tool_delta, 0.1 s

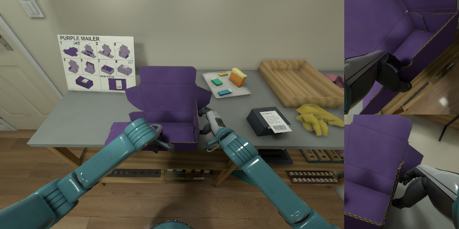R 112 466 364, -42 78 46, 14 -44 89, 55, tips 11 12 124, 21 81 126, 4 84 125. L -61 527 297, -1 100 -9, -11 -10 -99, 48, tips 15 -16 124, 21 -77 125, 4 -81 124. Base. Head 0 49. Camera 1347, 0 75 66, 100 0 0

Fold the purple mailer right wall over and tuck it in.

R506499500506508485491t504506500i500496500m500496500 L500501506498500500502t501499500i501498500m500498501 B500500500
